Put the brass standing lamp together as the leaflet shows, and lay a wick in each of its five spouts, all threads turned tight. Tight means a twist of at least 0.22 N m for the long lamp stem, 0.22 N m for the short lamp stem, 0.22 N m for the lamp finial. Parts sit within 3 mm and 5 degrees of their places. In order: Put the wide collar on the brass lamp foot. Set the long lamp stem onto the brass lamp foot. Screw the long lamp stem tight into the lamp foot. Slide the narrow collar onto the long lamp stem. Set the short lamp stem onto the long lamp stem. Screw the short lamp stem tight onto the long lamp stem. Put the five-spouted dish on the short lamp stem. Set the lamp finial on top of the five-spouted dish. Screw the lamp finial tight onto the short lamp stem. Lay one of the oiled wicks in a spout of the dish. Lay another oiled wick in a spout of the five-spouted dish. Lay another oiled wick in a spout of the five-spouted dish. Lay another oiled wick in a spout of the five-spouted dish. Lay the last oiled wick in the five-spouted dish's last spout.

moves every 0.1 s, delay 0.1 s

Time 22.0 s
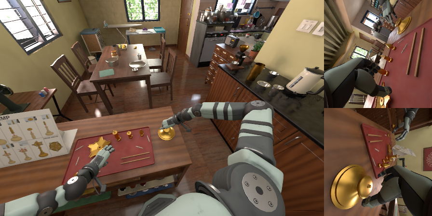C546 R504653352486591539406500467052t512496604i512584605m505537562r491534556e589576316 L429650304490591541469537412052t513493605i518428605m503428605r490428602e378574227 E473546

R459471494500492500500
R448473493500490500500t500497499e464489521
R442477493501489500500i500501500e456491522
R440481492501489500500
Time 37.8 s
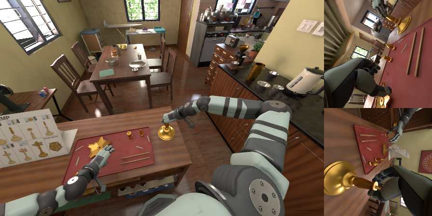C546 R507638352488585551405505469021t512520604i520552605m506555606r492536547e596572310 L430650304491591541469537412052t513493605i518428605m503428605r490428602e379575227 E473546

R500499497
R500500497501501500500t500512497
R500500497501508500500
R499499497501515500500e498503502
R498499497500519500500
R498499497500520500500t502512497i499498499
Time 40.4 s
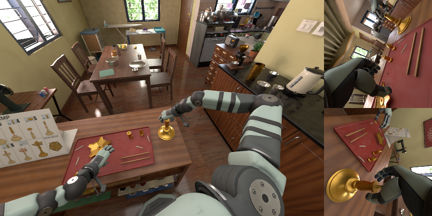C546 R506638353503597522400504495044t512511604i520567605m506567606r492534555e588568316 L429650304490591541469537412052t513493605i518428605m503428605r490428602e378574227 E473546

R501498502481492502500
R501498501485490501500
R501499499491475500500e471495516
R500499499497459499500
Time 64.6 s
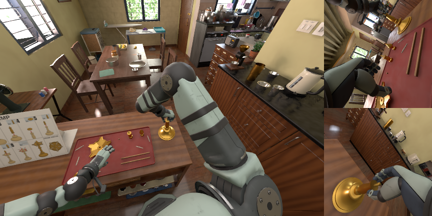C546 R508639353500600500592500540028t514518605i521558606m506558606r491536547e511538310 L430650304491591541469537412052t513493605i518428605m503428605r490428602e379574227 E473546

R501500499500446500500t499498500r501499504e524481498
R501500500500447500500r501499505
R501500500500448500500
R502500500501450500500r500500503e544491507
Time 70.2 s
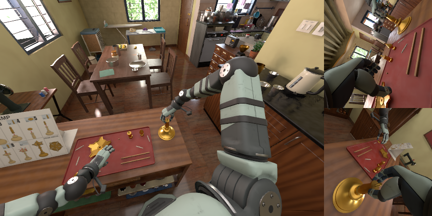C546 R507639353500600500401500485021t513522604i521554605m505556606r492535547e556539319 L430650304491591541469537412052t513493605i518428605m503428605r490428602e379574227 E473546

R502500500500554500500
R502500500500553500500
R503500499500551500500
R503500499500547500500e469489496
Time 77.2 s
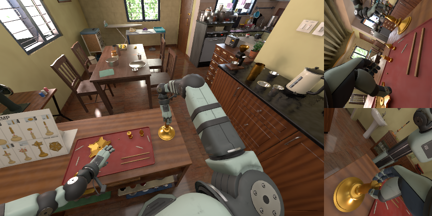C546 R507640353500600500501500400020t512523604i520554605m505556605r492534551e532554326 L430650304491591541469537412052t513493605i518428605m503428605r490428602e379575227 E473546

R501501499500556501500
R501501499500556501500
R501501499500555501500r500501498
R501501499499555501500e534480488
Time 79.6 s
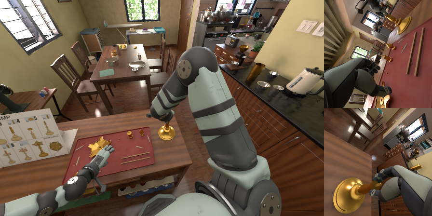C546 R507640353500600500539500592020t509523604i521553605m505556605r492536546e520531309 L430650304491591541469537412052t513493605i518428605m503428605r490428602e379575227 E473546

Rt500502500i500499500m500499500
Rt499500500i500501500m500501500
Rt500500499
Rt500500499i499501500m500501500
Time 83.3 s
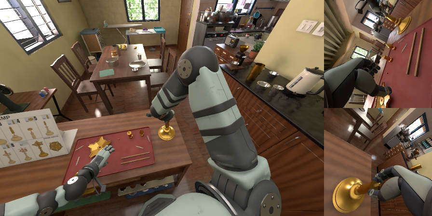C546 R507639354500600499540500592021t512521604i520554605m505555605r492534553e520530309 L430650304491591541469537412052t513493605i518428605m503428605r490428602e379575227 E473546

R501501499500520500500
R501501499500521500500t504525491i498488496m499486494r500500498
R502501499500520500500t507528489i498487495m499484493r500500498
R503502498500520500500t509530488i497486495m499482492r500501498
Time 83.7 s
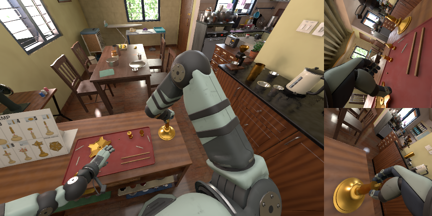C546 R507639354500600500562500579020t508522604i520553605m505556606r492534550e517533309 L430650304491591541469537412052t513493605i518428605m503428605r490428602e379575227 E473546

R503502498500521500500t511531487r500501498
R502502498499520500500
R502502497499512500500t513531487r500501499
hold
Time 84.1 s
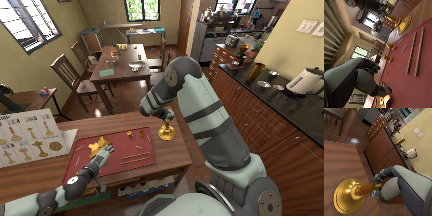C546 R507640354500600500582500558019t505522603i520552605m506556606r492535548e513537310 L430650304491591541469537412052t513493605i518428605m503428605r490428602e379575227 E473546

Rt516531487m498481491r500501499
hold
Rt513524492i498490496m498485494
Rt505509499i499496499m499495499
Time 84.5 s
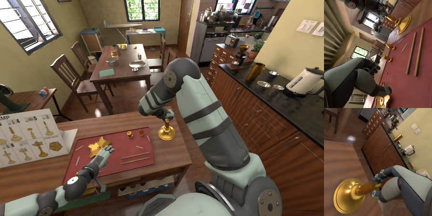C546 R507640354500600500583500555019t505522604i520552605m506556606r492536547e513537310 L430650304491591541469537412052t513493605i518428605m503428605r490428602e379575227 E473546

Rt499500500i500501500m501500500r500500501
Rt500499500m501501500
hold
R501501499t500499500i499500500m500501500
Rt500497500i499502500m500503500
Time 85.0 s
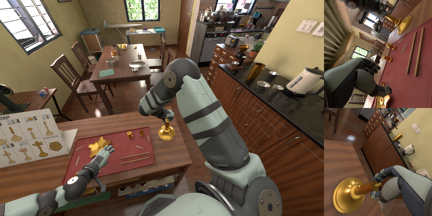C546 R507640353500600500584500555024t505520604i520555605m507558606r492536548e513537310 L430650304491591541469537412052t513493605i518428605m503428605r490428602e379575227 E473546

Rt502494500i499506500m499506499r500499502
Rt505493500i500510499m499507499r500498505
Rt506495500m499505499r500498505
Rt505498501i500504500m499502500r500499504
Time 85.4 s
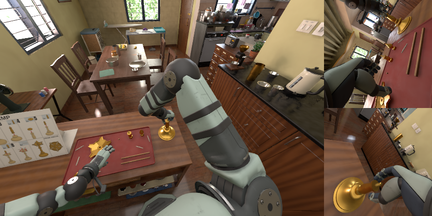C546 R507640353500600500584500555036t508515604i520563605m506564605r492534551e513537310 L430650304491591541469537412052t513493605i518428605m503428605r490428602e379575227 E473546

Rr500500503
hold
Rt501501500r500500502
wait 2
R502498499
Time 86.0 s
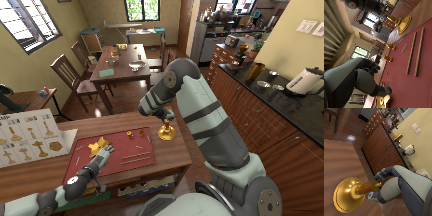C546 R507640353500600500584500555038t512514605i520565605m505565605r492534556e513537310 L430650304491591541469537412052t513493605i518428605m503428605r490428602e379575227 E473546

R502497499t500502500i500499500m500498500
Rt500505500i500495500m500495500
Rm500495500
Rt500505500i500495500m500495500
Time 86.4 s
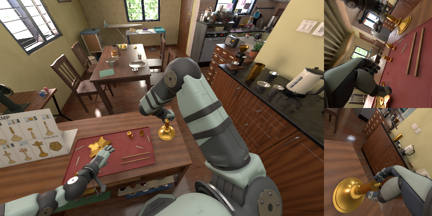C546 R508640353500600500584500555031t512518605i520561605m505561605r492534556e513537310 L430650304491591541469537412052t513493605i518428605m503428605r490428602e379575227 E473546

Rt500504500i500495500m500495500
Rt500504500i500496500m500495500
Rt500499500i500495500m500495500
Ri500495500m500499500
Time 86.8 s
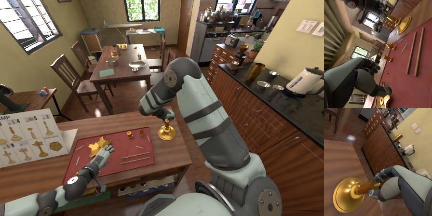C546 R508640353500600500584500555024t512520605i520557605m505557606r492534556e513537310 L430650304491591541469537412052t513493605i518428605m503428605r490428602e379575227 E473546

Rt501508498i500498499m500497498
Rt502522494i499493498m500492497r500500498
Rt503530489i498489496m500487495
Ri498488496r500500497
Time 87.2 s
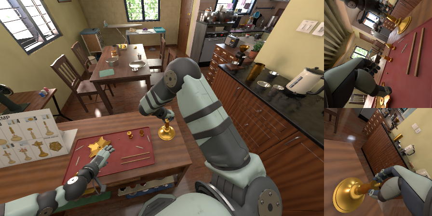C546 R508640353500600500584500555021t512522604i520555605m505556605r492534554e513537310 L430650304491591541469537412052t513493605i518428605m503428605r490428602e379575227 E473546

R502499500500502500500t503528489i498487495m499486494
R502499500500509500500i498486495r500500498
R502500499500516500500t503529488m499485493r500500498
R502500499500520500500t505531487i498486495m499484493r500500498
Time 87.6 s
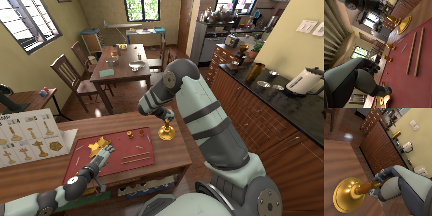C546 R508640353500600500590500544020t510523604i520555605m505556605r492534552e512539311 L430650304491591541469537412052t513493605i518428605m503428605r490428602e379575227 E473546

R502500499500520501500r500500498
R502501499500520501500t508531486r500500498
R502501499500521500500i497486495r500501498
R502501498500521500500t511531487r500501498
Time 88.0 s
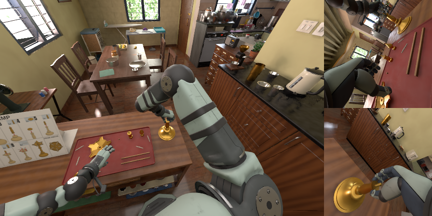C546 R508640354500600500598500520019t506524604i521554604m504556605r492534549e511542312 L430650304491591541469537412052t513493605i518428605m503428605r490428602e379575227 E473546

R502502498500519500500
R502501498500512500500t515530487m501483492r500501499
hold
Rt518531487r500501499
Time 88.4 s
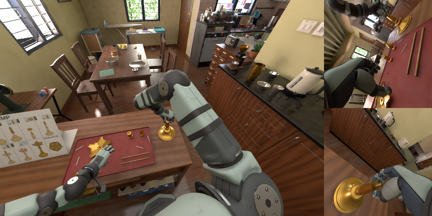C546 R508640353501600500600499499018t504524603i521553605m505556605r492536548e509546314 L430650304491591541469537412052t513493605i518428605m503428605r490428602e379575227 E473546

hold
Rt514524492i497489497m499487495
Rt505509499i499496499m499496499
Rt499500500i500500499m499500500r500500501
Rt499500500i500500499m500501500
Rt500500499i500501500
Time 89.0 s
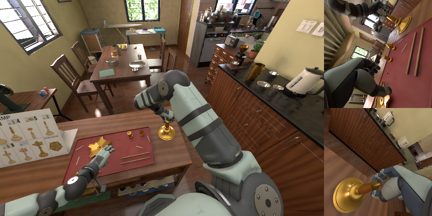C546 R508640353500600500600500499020t504523604i521555605m505556605r492536547e509547314 L430650304491591541469537412052t513493605i518428605m503428605r490428602e379575227 E473546

Rt501499500m500501500
Rt501497500i500503501m500503500
Rt504492500i499507500m500507499r500499502
Rt506491501i499510500m500509500r500499504
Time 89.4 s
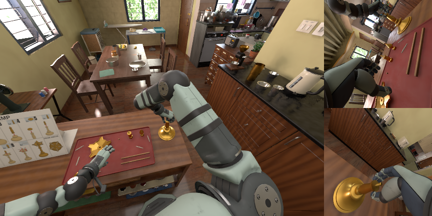C546 R508640353500600500600500499028t505519604i521559605m506560605r492536548e509547314 L430650304491591541469537412052t513493605i518428605m503428605r490428602e379575227 E473546

Rt506495501i499506500m500505500r500499505
Rt505498500m500501500r500499504
Rt503500500r500499504
hold
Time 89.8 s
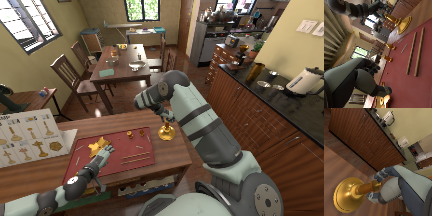C546 R508640353500600500600500499039t511514604i520565605m506565605r492534554e509547314 L430650304491591541469537412052t513493605i518428605m503428605r490428602e379575227 E473546

hold
R502488499
R501477498t501498500i500502500m500502500
R499469495500498501500t501495500i500506500m500506500
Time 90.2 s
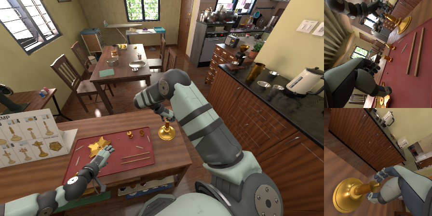C546 R508636353500600500600500499039t512513604i520565605m506565605r492534555e510543312 L430650304491591541469537412052t513493605i518428605m503428605r490428602e379574227 E473546

R496469489499494501500t501491500i500509500m500509500
R491472478498483500500t500489500i500511500m500511500
R486477468497472499500t500489500i500511500m500511500
R479486463497469499500t500489500i500509500m500511500
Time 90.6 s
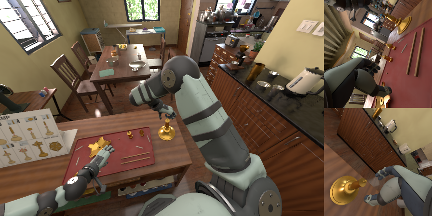C546 R504624345500600498598500522063t512502604i520577605m506577605r492534555e511531304 L430650304491591541469537412052t513493605i518428605m503428605r490428602e379575227 E473546

R474495463497470499500t500489499i500508500m500511500
R473503467496469498500t500491499i499506500m500509500e489493483
R475508473496468497500i500505499
R480508479497474498500i500504499
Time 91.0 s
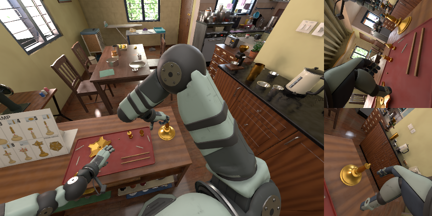C546 R493625332506600494578500563081t512490603i520587605m506589605r492534555e508526296 L430650304491591541469537412052t513493605i518428605m503428605r490428602e379575227 E473546

R486506484498481499500
R493503491499490499500
hold
hold
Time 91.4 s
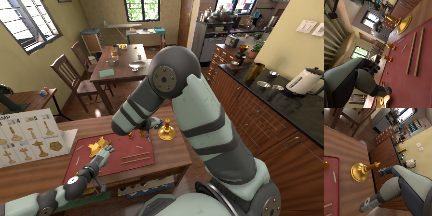C546 R489626327509599493565500576081t512490603i520589604m506589605r492534555e505526293 L430650304491591541469537412052t513493605i518428605m503428605r490428602e379575227 E473546

hold
hold
hold
B499506500
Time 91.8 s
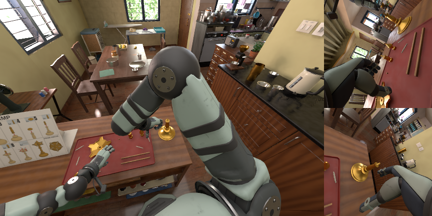C546 R489626327509599493566500575081t512490603i520589604m506589605r492534555e505526293 L430650304491591541469537412052t513493605i518428605m503428605r490428602e379575227 E473546

B498517500
B498530499
B497540499
B496548499
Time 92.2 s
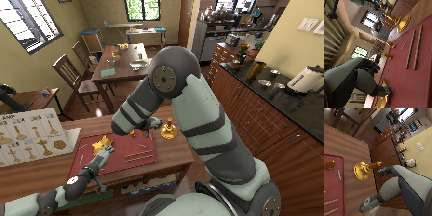C546 R488626327508599493566500575081t512490603i520589604m506589605r492534555e504526292 L429650303490591541468536412052t513493605i518428605m503428605r490428602e377575226 E473546

B495553499
B495556498
B495555498
B495550499
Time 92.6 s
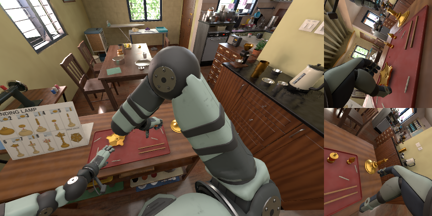C546 R489626327509599493566500575081t512490603i520589604m506589605r492534555e506526293 L430650304491591541469537412052t513493605i518428605m503428605r490428602e380575228 E473546

B496544499
B497535499
B498523499
B499511500
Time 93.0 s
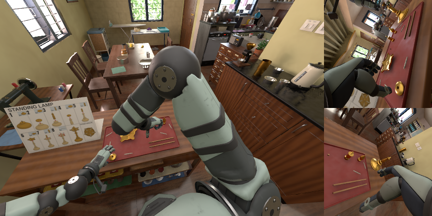C546 R490626328509599493566499575081t512490603i520589604m506589605r492534555e508526295 L431650305491591542469537413052t513493605i518428605m503428605r490428602e382575229 E473546

hold
hold
hold
hold
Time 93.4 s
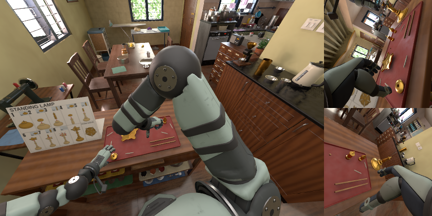C546 R489627327508599493566500575081t512490603i520589604m506589605r492534555e505526293 L430650304490591541468536412052t513493605i518428605m503428605r490428602e379574227 E473546

hold
hold
hold
hold
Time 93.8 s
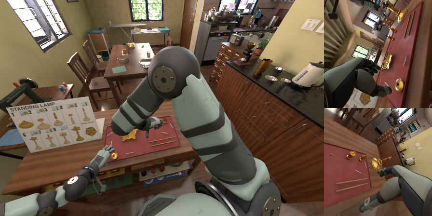C546 R489626327509599493566500575081t512490603i520589604m506589605r492534555e506526293 L430650304491591541469537412052t513493605i518428605m503428605r490428602e380575227 E473546

hold
hold
R500499498500492499500
R500498496500482498500
